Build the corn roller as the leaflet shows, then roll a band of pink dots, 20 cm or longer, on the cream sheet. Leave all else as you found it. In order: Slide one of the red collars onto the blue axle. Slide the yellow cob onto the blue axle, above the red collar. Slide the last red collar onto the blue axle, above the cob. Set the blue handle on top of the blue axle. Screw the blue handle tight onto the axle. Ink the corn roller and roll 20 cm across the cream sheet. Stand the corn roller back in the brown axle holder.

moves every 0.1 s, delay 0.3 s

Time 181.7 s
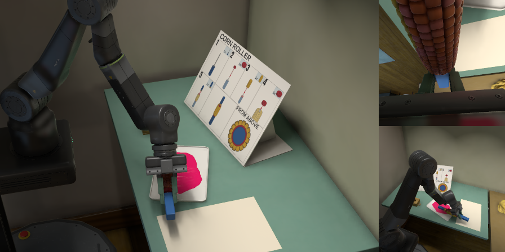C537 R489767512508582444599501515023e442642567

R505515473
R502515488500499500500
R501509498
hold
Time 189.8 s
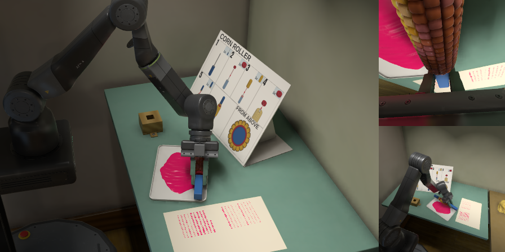C537 R508780551496582444600500492023e462655595

R463500502
R463500502
R465500502
R472500502
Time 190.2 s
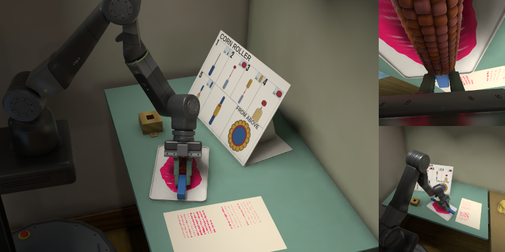C537 R495780552496583444600499492023e458651595

R480499501
R489493501
R498486500
R507478496
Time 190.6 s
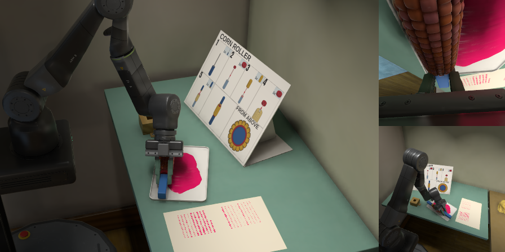C537 R482780553496583444600500492023e453647594

R516475491
R529478482500498500500
R542484476500497500500
R548490473500495500500
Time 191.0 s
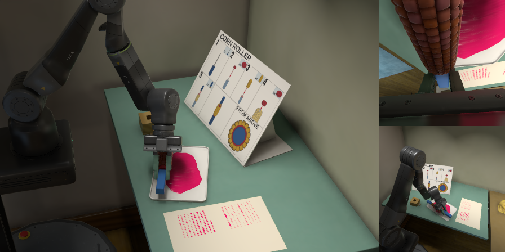C537 R484772551496583444600500492023e448642594

R549493472500494500500
R549494472500493499500
R549495472500493499500
R549496473500493499500
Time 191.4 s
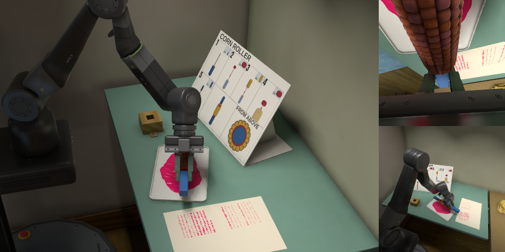C537 R504768540499582443600501499023e453646588

R550497473501492500500
R550498472501492500500
R549499473500493499500
R549501473500493499500
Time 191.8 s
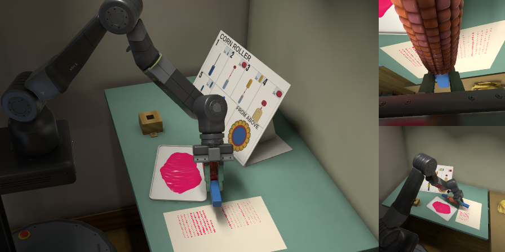C537 R526766527505583444600501509023e460655582

R549503474500493499500
R545506475500495499500
R539510478500497500500
R526513486
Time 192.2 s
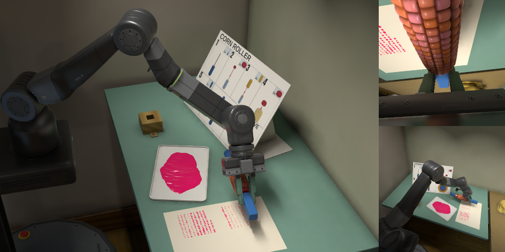C537 R545767516510583445598500518023e467665577

R512514494
R503508499
hold
hold
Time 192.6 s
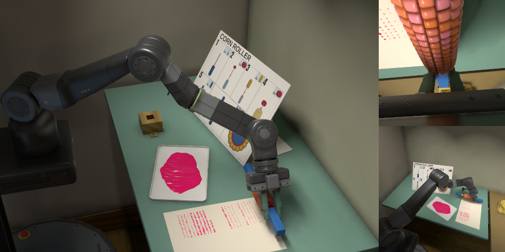C537 R559773507512583445598501522023e476682572

hold
hold
hold
R498497502
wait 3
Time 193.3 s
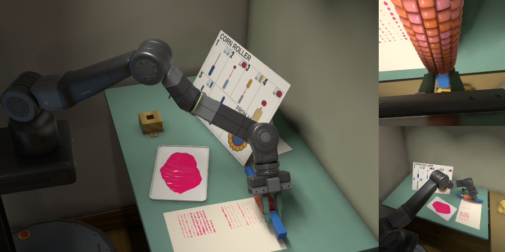C537 R560774507512582445598500522023e477684571

R499505501
R499512500
R499514500
R497511501
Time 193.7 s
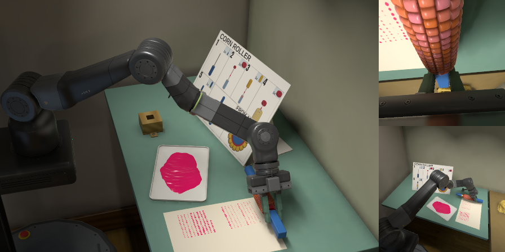C537 R559774507512582445598500522023e477684571

R490506500
R483502497
R473500494
R465500493
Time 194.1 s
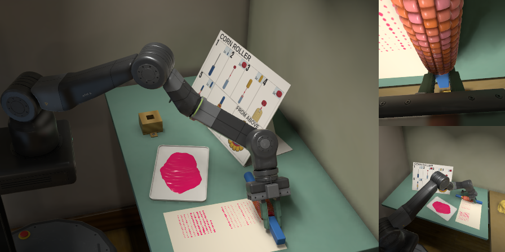C537 R559780507512582445598500522023e478687571

R462499492
R461499491
R462499492
R462499492
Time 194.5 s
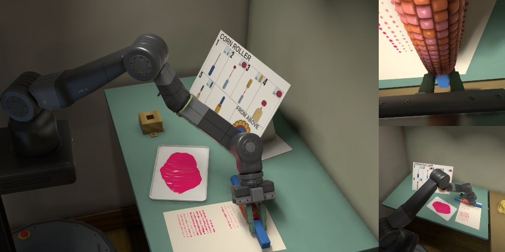C537 R547781504512582445598500522023e474679569

R462499492
R463499491500500500500
R470499493
R479498495
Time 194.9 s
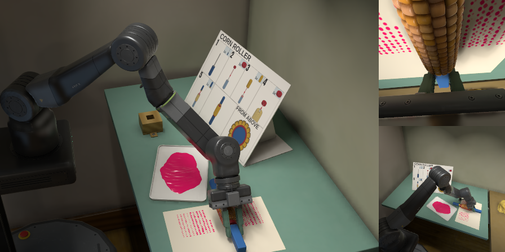C537 R531781501512582445598500522023e467670565

R489492498
R495484501
R495476510
R491473521501500500500
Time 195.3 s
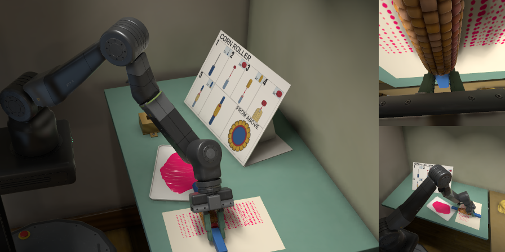C537 R519780498513582445598500522023e461663561

R486474536504500501500
R481478548508500502500
R478483554514500504500
R477486556518500505500
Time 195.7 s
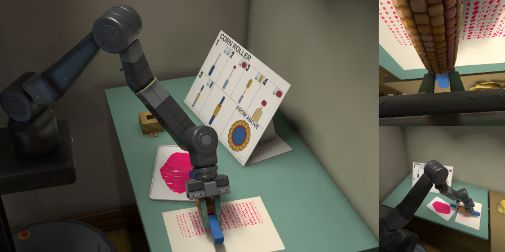C537 R517771504513583445597500522023e457657565

R477488558522500506500
R477489560524500507500
R477490561525500507500
R478490561525500507500
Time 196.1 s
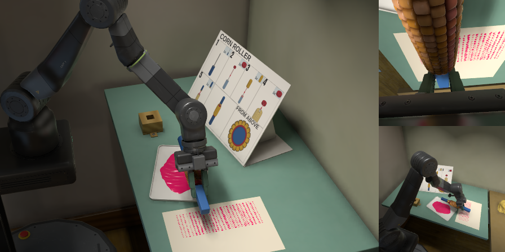C537 R507764530507594468597500523023e446642578

R478489561525499506500
R477488561525499506500
R476487561525500507500
R477487561525500507500
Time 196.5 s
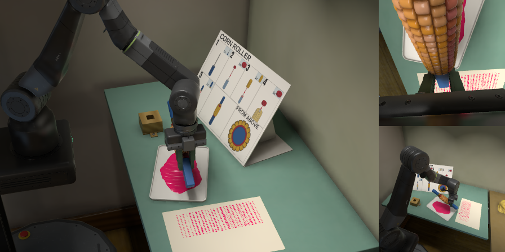C537 R499760553500600498597501523023e441638582

R478487560525500507500
R477486559525500506500
R477486559525499506500
R477486559525499507500
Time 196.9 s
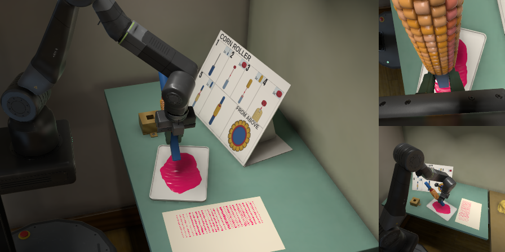C537 R490756579491594532597501524023e435634585

R477487559524500507500
R477489558522500506500
R477492558518500504500
R479496554514500503500
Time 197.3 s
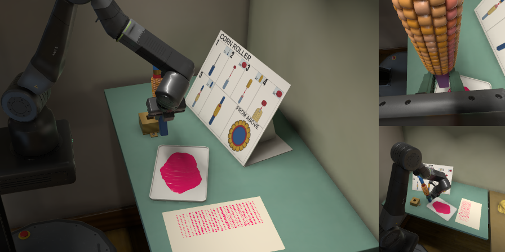C537 R480750607483573566597501525023e434633588

R483505544508500502500
R488514531504500501500
R493517516
R497515505
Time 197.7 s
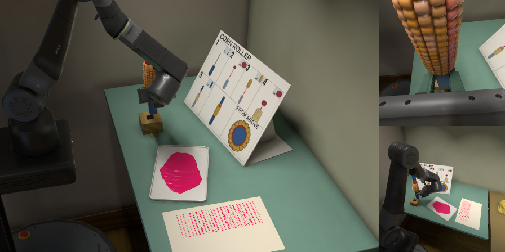C537 R472748628480559578597500525023e435633593

R499512500
R499509499
R499505499
R499501500
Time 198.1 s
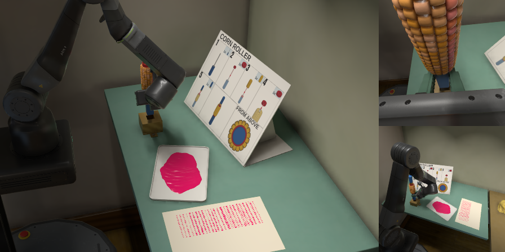C537 R470756634479557579597500525023e442637596

hold
hold
hold
hold
R499499499
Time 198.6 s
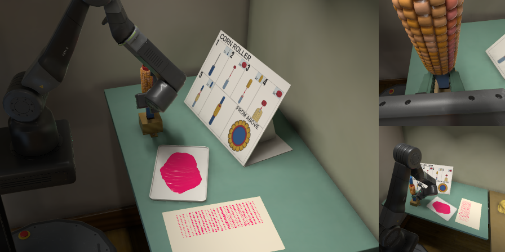C537 R470757634480557579597500525023e443638596

hold
R500499499
hold
R499499500
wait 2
R499500500
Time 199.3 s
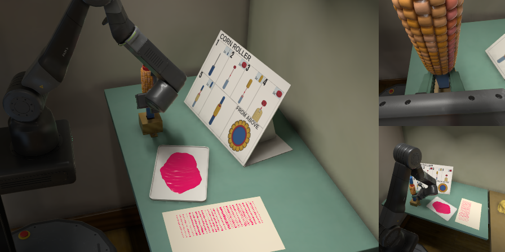C537 R470757634479557579597500525023e443638596

R499501500
R499502500
R499503500
R499503500
hold
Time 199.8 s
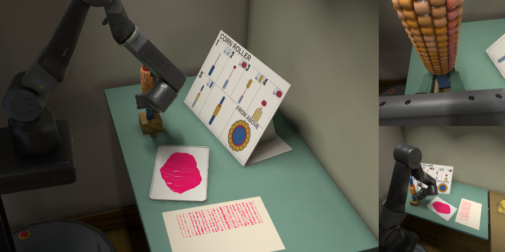C537 R470758634479557579597500525023e443639596

hold
R499499500
hold
hold
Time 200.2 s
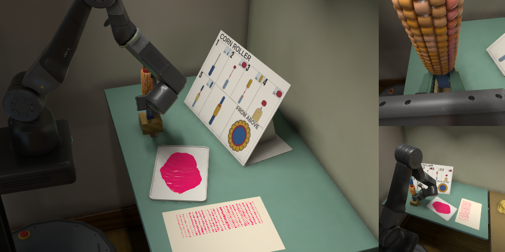C537 R470759634479557579597500525023e445639596

R499505500
R499511500
R499515500
R499516500
R499513500
R499508499
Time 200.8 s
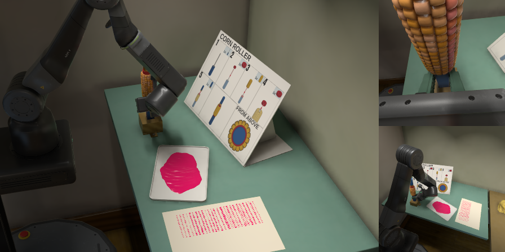C537 R470763634479557579597500525023e448642596

R499503499
hold
hold
R499500500500500500525
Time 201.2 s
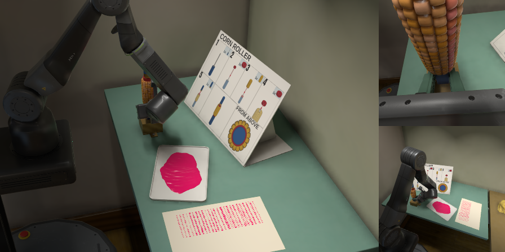C537 R470768634479557579597500525023e452645596

hold
hold
hold
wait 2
R499499500
